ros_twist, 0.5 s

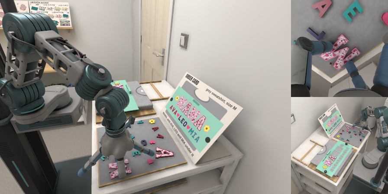R 327 -415 30, 0 0 -100, 5 -100 0, 45, tips 0 -32 157, 124 0 138, 0 32 157, -124 0 138. Base. Camera 307 -775 507, 26 83 -49, 96 -28 2

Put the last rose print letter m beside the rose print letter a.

twist: {linear: {x: 0.000, y: 0.000, z: 0.000}, angular: {x: 0.00, y: 0.00, z: 0.00}}
gripper: {position: 0.019}
thumb: {thumb_x: 0.000, thumb_y: 0.016, thumb_z: 0.002}
index: {index_x: 0.000, index_y: 0.000, index_z: 0.000}
middle: {middle_x: 0.000, middle_y: -0.019, middle_z: 0.000}
ring: {ring_x: 0.000, ring_y: 0.000, ring_z: 0.000}
cmd_vel: {linear: {x: 0.000, y: 0.000}, angular: {z: 0.000}}
